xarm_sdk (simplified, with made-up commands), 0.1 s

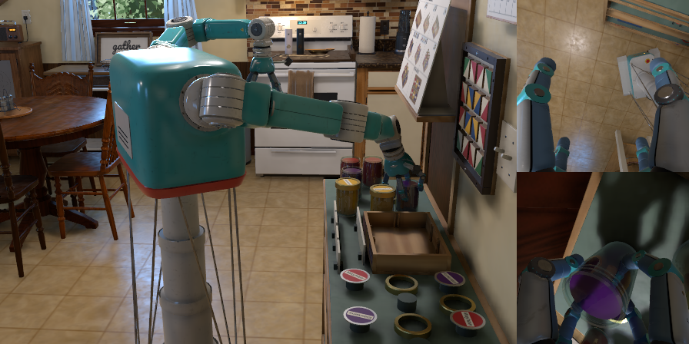R 657 -94 79, 42 2 -91, -66 69 -29, 62, tips 0 -38 123, 38 0 123, 0 38 123, -38 0 123. L 390 342 308, 0 0 -100, 53 -85 0, 126, tips 0 73 123, 73 0 123, 0 -73 123, -73 0 123. Base. Camera -349 -1399 687, 36 87 -32, 92 -39 -2
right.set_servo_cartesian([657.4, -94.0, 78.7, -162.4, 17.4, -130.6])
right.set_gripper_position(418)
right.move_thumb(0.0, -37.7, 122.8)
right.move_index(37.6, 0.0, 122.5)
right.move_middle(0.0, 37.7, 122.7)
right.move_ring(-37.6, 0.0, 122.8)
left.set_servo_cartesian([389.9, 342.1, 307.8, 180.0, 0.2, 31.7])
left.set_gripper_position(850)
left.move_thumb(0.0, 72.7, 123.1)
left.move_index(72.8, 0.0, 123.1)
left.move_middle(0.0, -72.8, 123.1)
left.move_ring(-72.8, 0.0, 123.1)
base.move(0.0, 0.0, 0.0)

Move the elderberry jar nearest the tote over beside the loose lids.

right.set_servo_cartesian([654.9, -99.5, 90.0, -162.3, 17.5, -130.9])
right.set_gripper_position(318)
right.move_thumb(0.0, -14.6, 115.3)
right.move_index(5.3, 0.0, 110.0)
right.move_middle(0.0, 5.4, 110.0)
right.move_ring(-5.4, 0.0, 110.0)
left.set_servo_cartesian([390.1, 342.2, 307.7, 180.0, 0.2, 31.7])
